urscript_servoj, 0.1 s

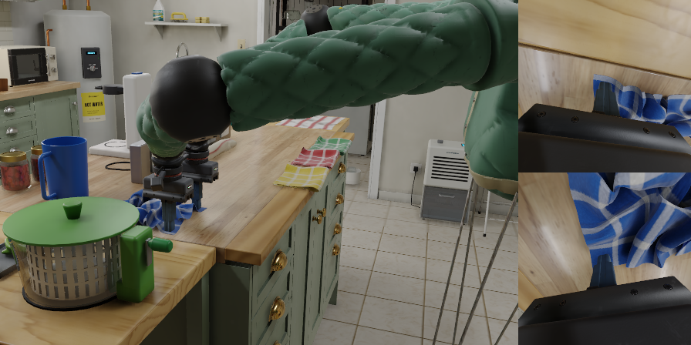R joints 92 23 -123 87 93 -58 -27, 825 -63 924, 0 0 -100, 100 0 0, 0. L joints 79 31 -103 89 80 -71 -30, 819 96 924, 0 0 -100, 100 -2 0, 0. Torso joints 857. Base. Camera 250 1111 1400, 31 -91 -28, -94 -33 2
servoj([1.5998, 0.3995, -2.1381, 1.5139, 1.6244, -1.0111, -0.4717]) # right
rq_move(255) # right
servoj([1.3739, 0.5376, -1.7893, 1.5475, 1.3893, -1.2433, -0.5288]) # left
rq_move(255) # left
set_torso([0.857])
set_base([0.000, 0.000, 0.0000])

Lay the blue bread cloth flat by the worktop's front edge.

servoj([1.6061, 0.4281, -2.1485, 1.5606, 1.6054, -1.0053, -0.4513]) # right
servoj([1.3702, 0.5498, -1.7929, 1.5862, 1.3761, -1.2440, -0.5063]) # left
set_base([0.000, 0.000, 0.0002])
